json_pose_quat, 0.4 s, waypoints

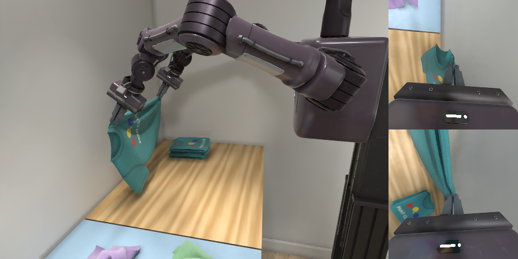R 728 -204 365, 57 5 -82, 82 7 57, 3. L 695 184 364, 57 5 -82, 82 7 57, 4. Base. Camera 165 847 610, 33 -88 -34, -94 -34 -3
{"right": {"position": [0.728, -0.204, 0.365], "rotation": [0.202, 0.644, 0.704, 0.221], "gripper": 0.003}, "left": {"position": [0.695, 0.184, 0.364], "rotation": [0.201, 0.646, 0.703, 0.221], "gripper": 0.004}, "base": [0.000, 0.000, 0.000]}

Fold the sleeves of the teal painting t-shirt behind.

{"right": {"position": [0.725, -0.204, 0.363], "gripper": 0.000}, "left": {"position": [0.692, 0.183, 0.362], "rotation": [0.202, 0.646, 0.703, 0.222], "gripper": 0.000}}
